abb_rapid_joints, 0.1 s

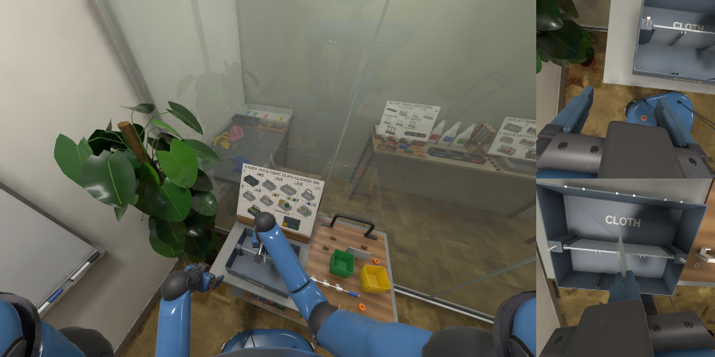R joints -33 12 99 -1 -111 37, 436 10 238, 1 -1 -100, -7 -100 1, 3. L joints 11 -29 134 10 -82 -35, 346 229 238, 42 -9 -90, -39 -92 -9, 94. Torso joints 815. Base. Camera 112 0 994, 71 0 -71, 0 -100 0
T_ROB_R: MoveAbsJ [-32.7,12.0,98.9,-0.6,-110.9,36.5], vmax, fine, tool0;
T_ROB_R: g_MoveTo 2.9;
T_ROB_L: MoveAbsJ [11.2,-28.6,133.7,10.1,-81.6,-34.6], vmax, fine, tool0;
T_ROB_L: g_MoveTo 94.0;
Set_torso [815.4];
Set_base [0.0,0.0,0.0];

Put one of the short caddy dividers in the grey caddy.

T_ROB_R: MoveAbsJ [-38.4,14.8,94.9,0.1,-109.9,53.9], vmax, fine, tool0;
T_ROB_R: g_MoveTo 0.2;
Set_base [-0.1,0.0,0.0];
